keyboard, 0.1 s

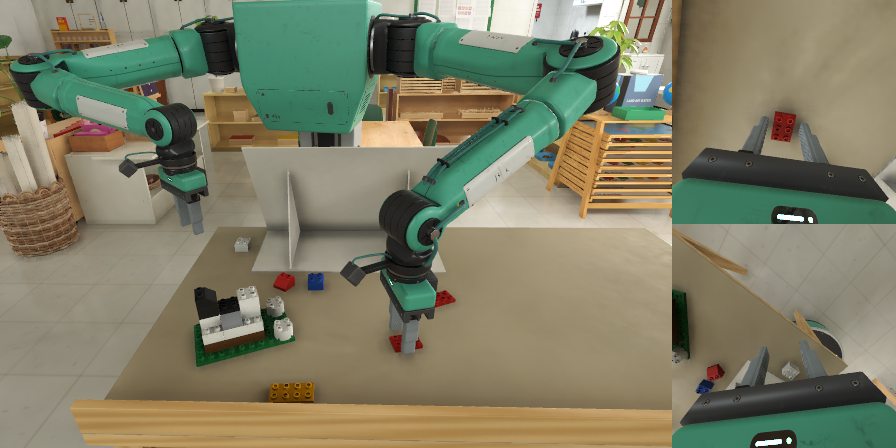R -310 364 732, 0 100 1, -72 0 70, 46. L 102 448 487, 0 100 0, -21 0 98, 46. Base. Camera 1211, -1 45 89, 100 1 0

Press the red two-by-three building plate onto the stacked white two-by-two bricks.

L> d1 f2
